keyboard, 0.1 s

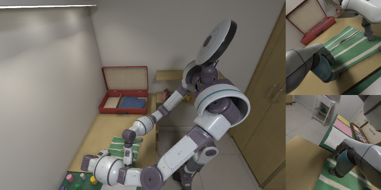R -155 1034 550, -1 100 1, -20 1 -98, 37, tips 21 29 153, 30 87 155, 6 87 154. L -348 1033 588, 1 100 6, -20 6 -98, 37, tips 21 -30 153, 30 -87 155, 6 -87 154. Base. Camera 1056, -3 56 83, 100 6 0

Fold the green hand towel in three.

-
